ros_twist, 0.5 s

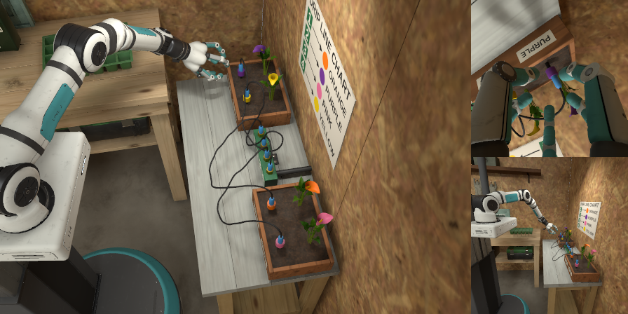R 495 669 148, 71 21 -67, 65 19 74, 56, tips 0 -36 147, 34 -11 146, 21 29 147, -22 29 147, -34 -11 146. Base. Camera 573 -483 1342, -1 54 -84, 100 0 -2

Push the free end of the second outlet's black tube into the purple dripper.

twist: {linear: {x: -0.149, y: -0.024, z: 0.153}, angular: {x: 0.00, y: 0.00, z: 0.00}}
gripper: {position: 0.081}
thumb: {thumb_x: 0.000, thumb_y: -0.017, thumb_z: 0.000}
index: {index_x: 0.016, index_y: -0.006, index_z: 0.000}
middle: {middle_x: 0.010, middle_y: 0.015, middle_z: 0.000}
ring: {ring_x: -0.009, ring_y: 0.013, ring_z: 0.000}
little: {little_x: -0.018, little_y: -0.004, little_z: 0.000}
cmd_vel: {linear: {x: 0.000, y: 0.000}, angular: {z: 0.000}}
